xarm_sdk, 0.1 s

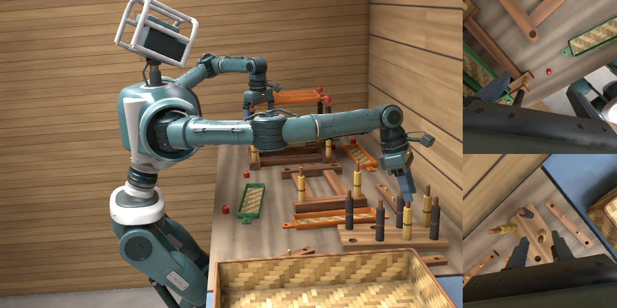R 618 -496 960, 23 -19 -96, -63 -77 0, 46. L 401 170 1019, 0 1 -100, -87 -50 0, 110. Base. Camera -26 -1527 1478, 17 93 -31, 98 -20 -8
right.set_servo_cartesian([618.2, -495.7, 959.5, 179.8, -17.2, -39.3])
right.set_gripper_position(353)
left.set_servo_cartesian([400.6, 170.3, 1019.1, -179.9, 0.5, -60.0])
left.set_gripper_position(850)
base.move(0.0, 0.0, 0.0)

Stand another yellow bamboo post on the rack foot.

right.set_servo_cartesian([618.0, -496.1, 923.1, 179.8, -17.3, -39.3])
left.set_servo_cartesian([400.9, 170.1, 1019.0, -179.9, 0.5, -60.0])
